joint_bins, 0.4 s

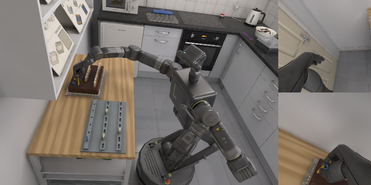R joints 104 44 -83 67 -108 64 -135, 703 -316 141, 13 19 -97, 96 -28 7, 0, tips 15 37 124, 17 55 125, 7 45 63, -10 42 56, -22 41 51. L joints 131 87 -72 120 85 -112 51, 343 432 258, 0 -1 -100, -91 -42 0, 96, tips 15 12 123, 21 -106 124, 4 -106 125, -13 -107 122, -28 -104 102. Torso joints 207. Base. Camera 726 831 999, -30 -71 -64, -95 28 12

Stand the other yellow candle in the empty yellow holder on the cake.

127 120 135 79 144 123 84 0 128 128 128 128 128 128 128 128 128 128 128 128 128 128 128 128 128 128 128 128 128 128 255 128 128 128 128 128 128 128 128 128 128 128 128 128 128 128 128 128 128 128
